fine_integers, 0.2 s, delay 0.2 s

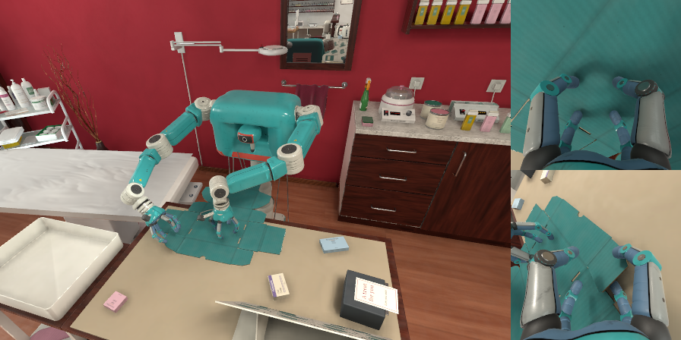R 639 -148 50, 11 73 -68, -4 -68 -73, 67, tips 0 -40 123, 39 0 123, 0 40 123, -39 0 123. L 534 31 23, 0 0 -100, 6 -100 0, 66, tips 0 39 123, 39 0 123, 0 -40 123, -40 0 123. Base. Camera 1202 424 817, -78 -29 -56, -32 94 -4
63867,-14839,5001,-23184,1034,-1024,6668,0,-3989,12301,3939,0,12306,0,4019,12301,-3937,0,12306,53416,3108,2324,-31368,-998,-22,6585,0,3938,12279,3941,0,12310,0,-3987,12310,-3975,0,12302,0,0,0

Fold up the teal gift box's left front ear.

63724,-12686,8937,-21322,933,-1049,6651,0,-4005,12302,3935,0,12313,0,4037,12288,-3933,0,12313,53381,3126,1739,-31371,-1007,-23,6524,0,3961,12282,4269,0,12393,0,-3961,12330,-4070,0,12436,0,-1,2
